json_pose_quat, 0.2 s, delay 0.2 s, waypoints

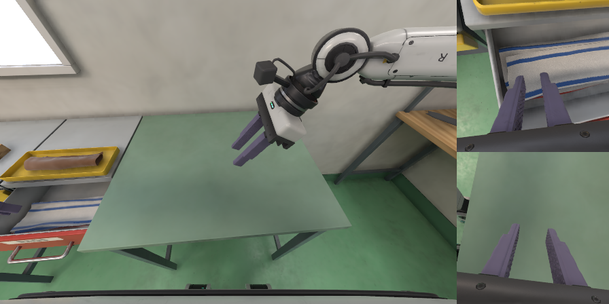R 408 -26 1020, 4 50 -87, 99 6 8, 41. L 341 712 817, 18 -22 -96, 9 -97 24, 24. Base. Head 0 48. Camera 149 0 1313, 67 0 -74, 0 -100 0
{"right": {"position": [0.408, -0.026, 1.020], "rotation": [0.158, -0.654, -0.711, -0.205], "gripper": 0.041}, "left": {"position": [0.341, 0.712, 0.817], "rotation": [0.117, 0.988, 0.058, 0.085], "gripper": 0.024}, "base": [0.000, 0.000, 0.000], "head": [-0.001, 0.839]}

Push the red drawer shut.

{"right": {"rotation": [0.159, -0.654, -0.711, -0.205]}, "left": {"position": [0.335, 0.694, 0.864], "rotation": [0.121, 0.987, 0.058, 0.086]}}
